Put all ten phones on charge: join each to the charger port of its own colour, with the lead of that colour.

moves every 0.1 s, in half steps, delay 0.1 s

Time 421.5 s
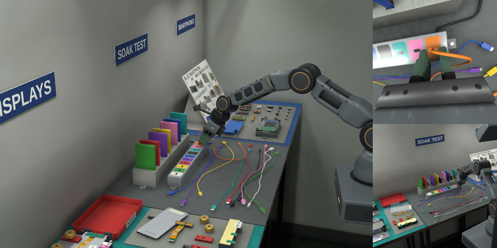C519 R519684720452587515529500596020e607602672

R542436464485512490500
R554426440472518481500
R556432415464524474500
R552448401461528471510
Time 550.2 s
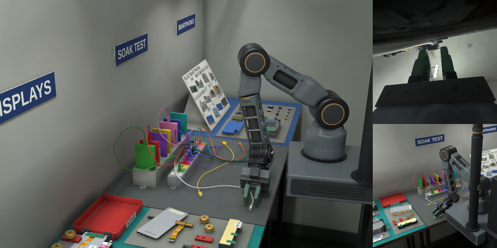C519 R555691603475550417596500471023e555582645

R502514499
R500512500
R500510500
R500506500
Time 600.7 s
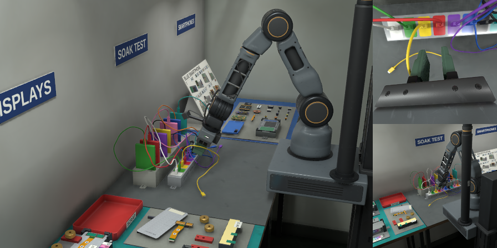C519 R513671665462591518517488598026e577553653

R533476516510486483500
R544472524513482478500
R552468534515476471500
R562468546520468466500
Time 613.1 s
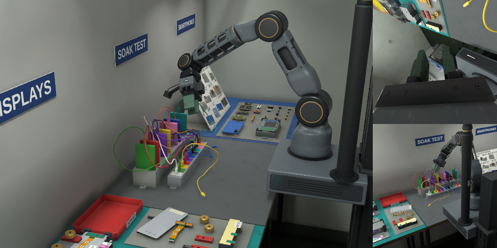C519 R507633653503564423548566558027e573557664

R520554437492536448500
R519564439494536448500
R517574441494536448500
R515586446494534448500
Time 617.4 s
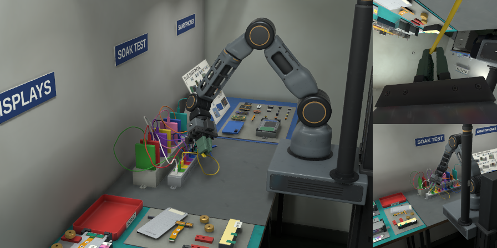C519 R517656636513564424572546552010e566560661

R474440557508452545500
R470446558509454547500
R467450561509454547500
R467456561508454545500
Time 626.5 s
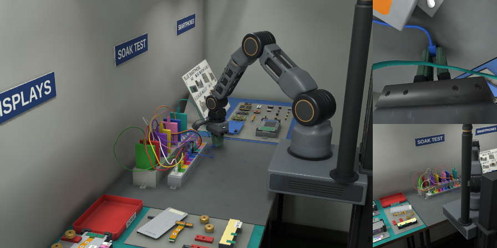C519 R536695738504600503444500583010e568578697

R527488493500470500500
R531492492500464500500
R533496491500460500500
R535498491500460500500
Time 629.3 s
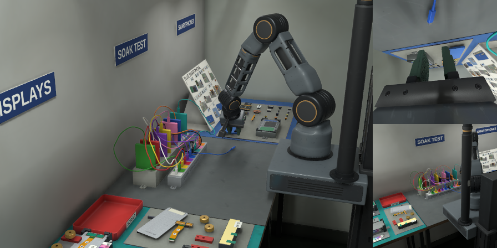C519 R552678731520579558405501532027e572562679

R494530493559500480500
R495548491552500484500
R496554493533500491500
R499546496514500496500
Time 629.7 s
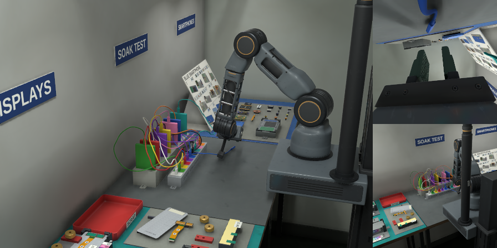C519 R551687729527551582405500532027e554578680

R502526499
hold
hold
R500500500
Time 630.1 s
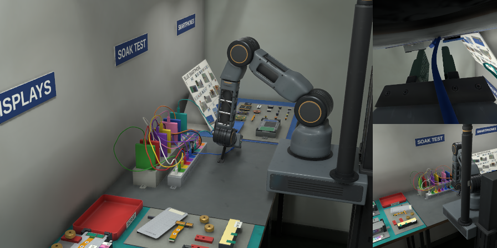C519 R551690729527550582405500532027e552582680

hold
R500492500498508501500
R500482500496518501500
R500478500495528503500
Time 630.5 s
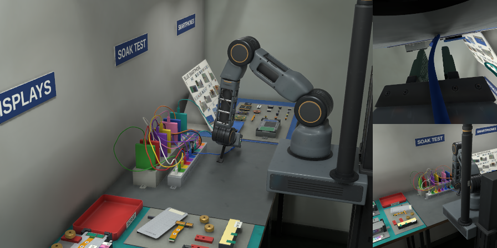C519 R551688729532551580407500538027e553580680

R501482498495538503500
R499494498495542503500
R499508498495538503500
R500520500496526501500
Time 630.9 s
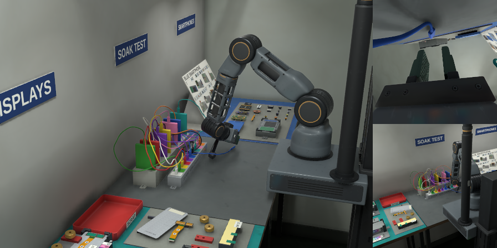C519 R551687729553555564423499564027e553580681

R500526500498514501500
R500518500
hold
hold
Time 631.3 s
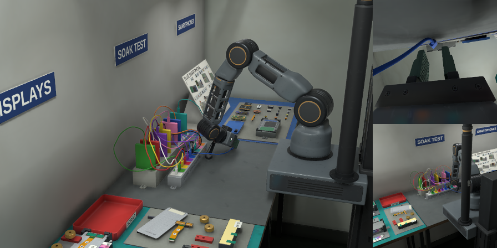C519 R551690729556556562426500567027e552584682

R498504501498500501491
R496508501
R498512501
R500514500
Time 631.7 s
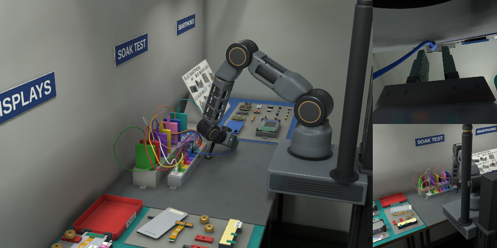C519 R551692729556556561426500567021e551585683

R500512500
R500510500
hold
hold
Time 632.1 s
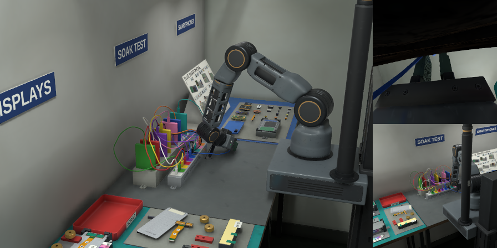C519 R551694729556556561426500567018e550587683

R500502500500500500482
hold
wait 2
R499502502
hold
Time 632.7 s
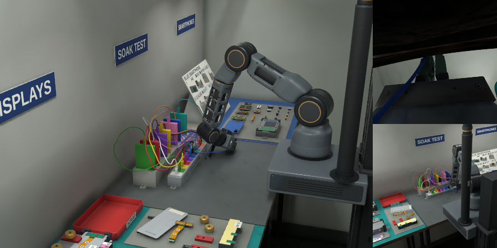C519 R551694729556556561426500567005e550587683

hold
hold
R506480498501500502500
R511452495500502506500
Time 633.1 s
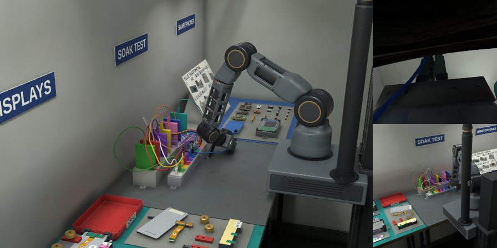C519 R551692729556556561426500567005e551585683

R512418491496510518500
R509396487491518527500
R494386487489522536500
R478386487489524542500
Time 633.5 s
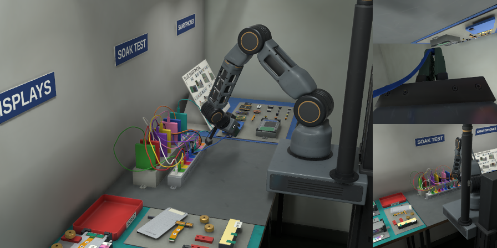C519 R552671727549570552435490575005e566565677

R461392486487526545500
R447400487488526547500
R435408488488528549500
R426416487487528551500
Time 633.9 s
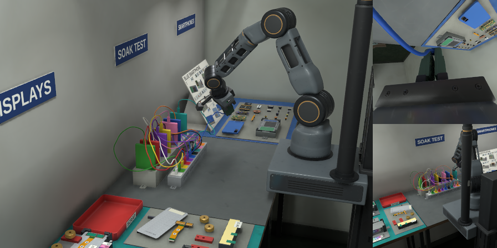C519 R541649724530588537457478588005e582553668

R418426487485528552500
R412436488485528554500
R406448490485530554500
R402460489486530556500
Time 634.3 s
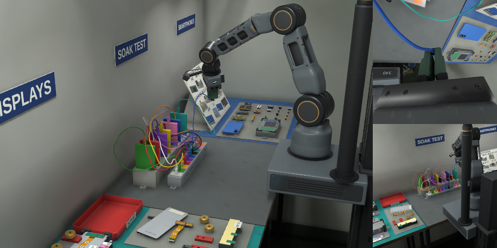C519 R522635720500597523487478597005e587551666

R399476488486530556500
R400494490486530556500
R400518490486530556500
R406542490487530553500
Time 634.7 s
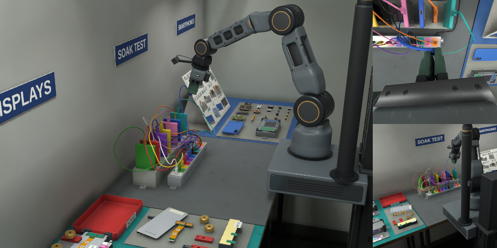C519 R500632718464592516516489598005e584552667

R428570492490524540500
R453584496493514527500
R477576498496506516500
R492558500
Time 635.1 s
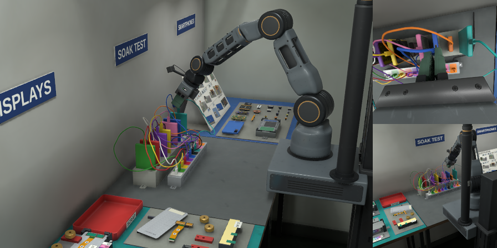C519 R489647716447583516529500596005e575557672

R499532498
hold
hold
hold
R499508502
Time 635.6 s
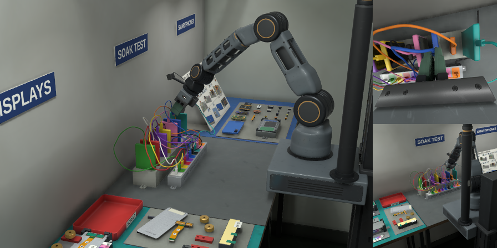C519 R489651716446583516529500596005e574559673

R499514502
R501514502
R500512500
R500510500
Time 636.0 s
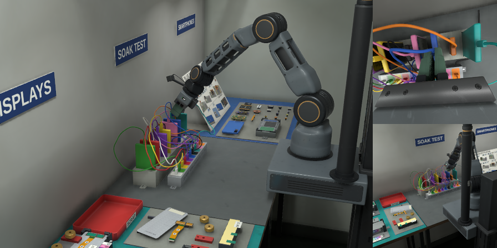C519 R489654717446583516529500596005e572560673

R500510500
R500510500
R499514498499502498500
R499520498499500496500
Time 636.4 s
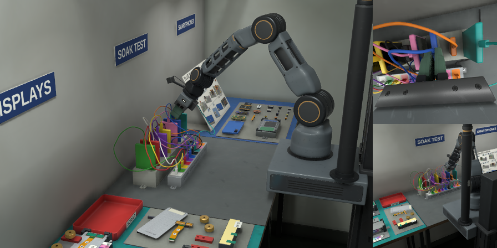C519 R489655717446582517530500596005e572560674

R499524498497500495500
R499526498497500495500
hold
hold
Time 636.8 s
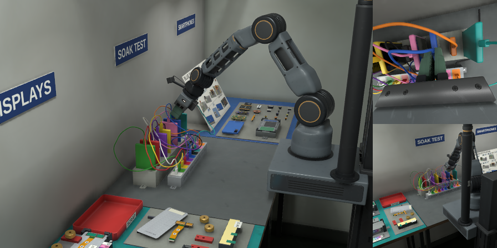C519 R489655717446582517530500595005e572560674

hold
R500512500497500497500
R500498500499500498500
R496496501
R494494502
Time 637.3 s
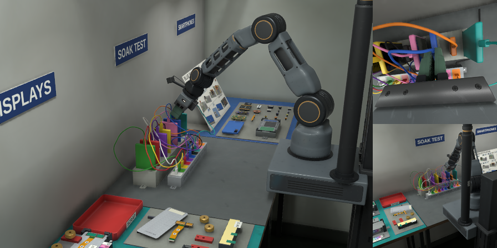C519 R489655717447583517530500595005e572560673

R496500501
R498508501
R500512500
R500512500498500499500
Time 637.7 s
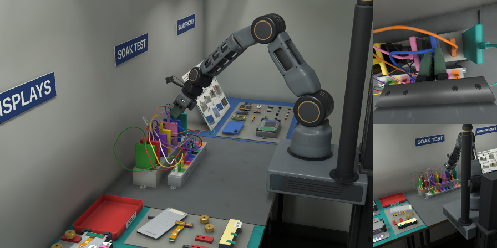C519 R488655717447583517530500595005e571560674

R500518500
R500522500
R500524500499500496500
hold
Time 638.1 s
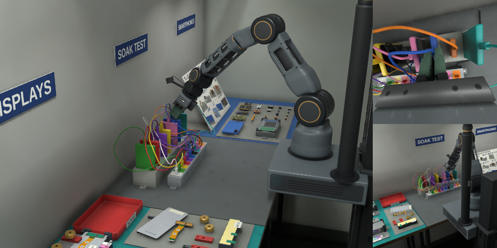C519 R488655717446582517530500595005e571561674

hold
R502510499
R500498500499500498500
R498496501
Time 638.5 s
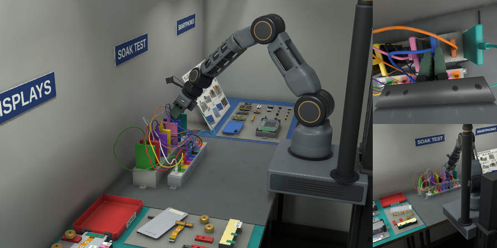C519 R488655717447583517530500595005e571561674

R496496501
R496502501
R498508501
R498510501
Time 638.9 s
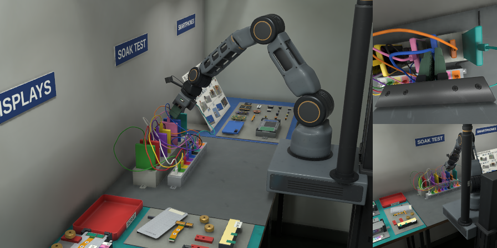C519 R487655717447583517530500595005e571561674

R500514500498500499500
R500520500
R498524501499498496500
R500520500
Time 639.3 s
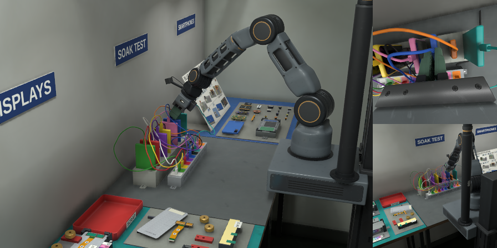C519 R487656717446583517530500595005e570561675

hold
R498520501
hold
R498522501
R498524501497500495500
R498528501
hold
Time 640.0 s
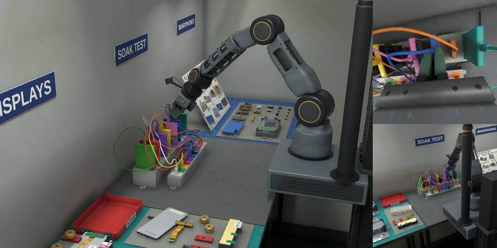C519 R487656717446583516529500596005e570561675

hold
hold
R500514500499500496500
R502502499499500498510
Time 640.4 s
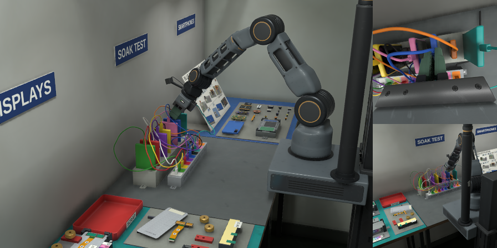C519 R487656717446583517529500596005e570561674

R502500499499500498508
hold
hold
hold
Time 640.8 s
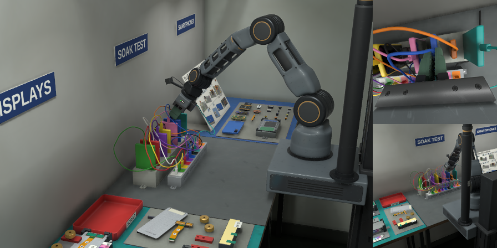C519 R487656717447583516529500596014e571561674

hold
hold
R502500499495500491500
R504498499492500479500
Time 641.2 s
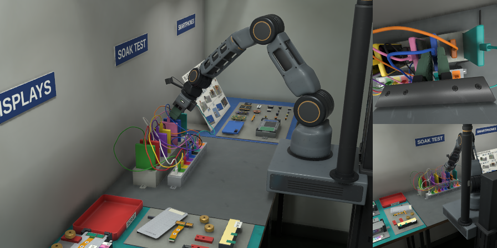C519 R488656717447584516529500596013e570561674

R504498499493500475500
R504498499493502475500
R504498499491502475500
R504498499492500477500
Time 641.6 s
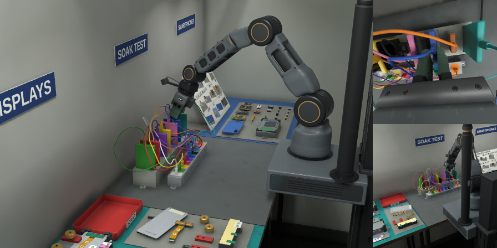C519 R488655717464592511530500595013e568563675

R502500499496500485500
hold
R500500500
R501498502500500500487
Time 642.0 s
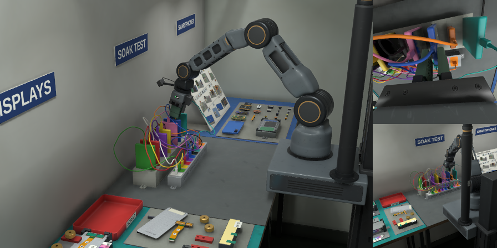C519 R489655717472596509530500595013e566565675

hold
R500500500
hold
hold
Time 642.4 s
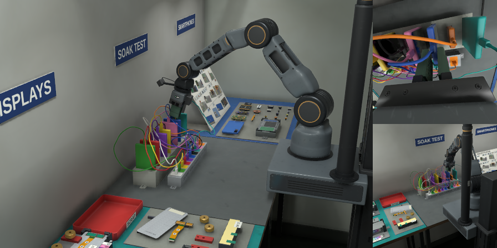C519 R489655717473596509530500595007e566565676

hold
hold
hold
R502502499503500510500
R502504499507500517500
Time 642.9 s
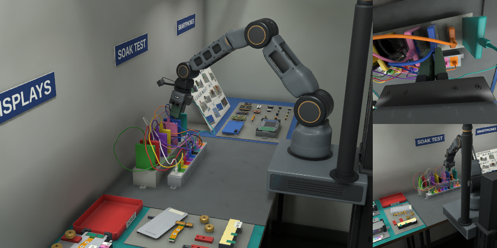C519 R489655717472595509530500595005e567564675

R502508499503500512500
R502512499
R500518500
R500520500499500496500
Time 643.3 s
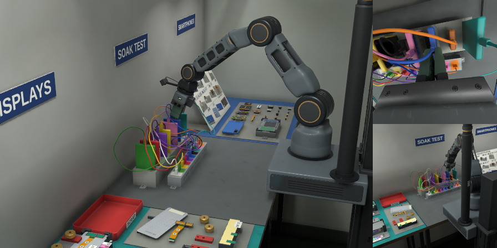C519 R489656717464593511530500595005e568563675

R499520498498500494500
hold
hold
R500520500
